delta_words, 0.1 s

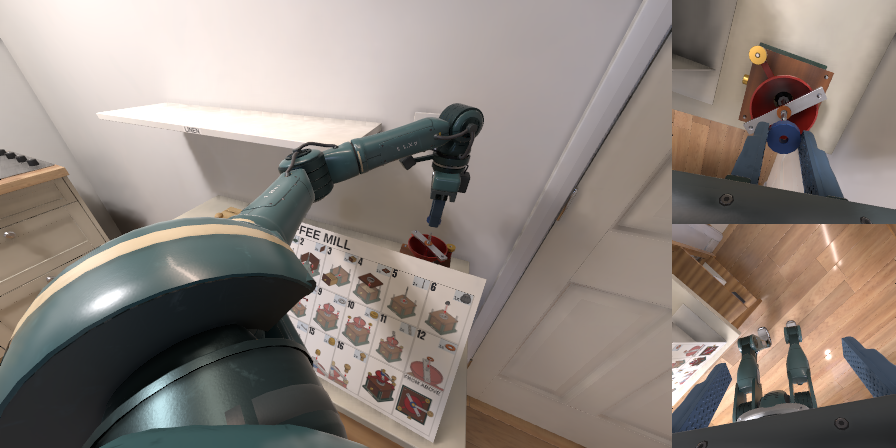R 382 136 -12, 0 100 0, 54 0 -84, 110. L 231 310 481, 1 100 1, 34 -1 94, 31. Base. Head 57 34. Camera 554, 0 56 83, 100 0 0

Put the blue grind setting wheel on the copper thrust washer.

R right 0 L right 2 down 3 away 1 tipaway 0 close 30 B500500500
